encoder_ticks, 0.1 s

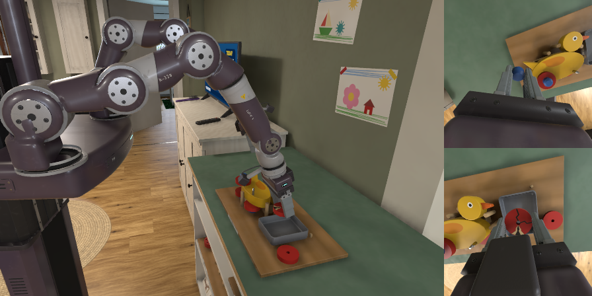R joints -14 77 -21 91 1 15 -1, 600 -57 104, 30 8 -95, 23 -97 -1, 55. L joints 4 24 53 60 0 26 159, 563 221 183, 29 2 -96, -29 -95 -11, 26. Torso joints 853. Base. Camera 375 -718 545, 6 93 -36, 100 -7 0
1893,2921,1806,3085,2062,2219,2037,55,2089,2317,2655,2735,2044,2338,3858,26,853,0,0,2048

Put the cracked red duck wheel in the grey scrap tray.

1894,2948,1815,3063,2052,2201,2048,45,2089,2317,2655,2735,2044,2339,3858,0,853,0,0,2048
